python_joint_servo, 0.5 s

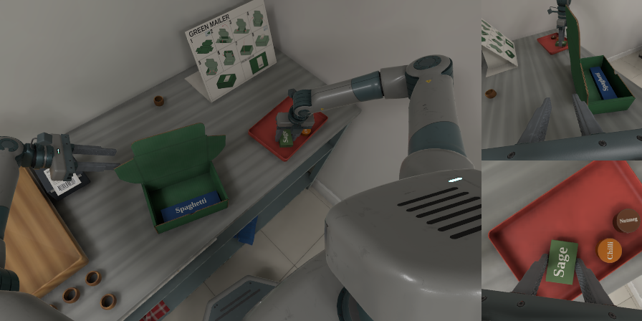R joints 85 58 -122 101 -113 53 -98, 575 -432 21, 16 -8 -98, -47 -88 -1, 58. L joints 66 38 -71 59 128 -77 -89, 700 183 179, -12 -81 -57, -99 15 0, 44. Torso joints 795. Base. Camera 127 155 961, 41 -34 -85, -54 -84 7
right.servo_j([1.486, 1.018, -2.121, 1.763, -1.980, 0.927, -1.707])
right.gripper.move(0.058)
left.servo_j([1.160, 0.655, -1.246, 1.036, 2.228, -1.347, -1.553])
left.gripper.move(0.044)
torso.move(0.795)
base.move(0.000, 0.000, 0.000)

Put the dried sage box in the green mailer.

right.servo_j([1.486, 1.018, -2.121, 1.760, -1.977, 0.926, -1.711])
right.gripper.move(0.052)
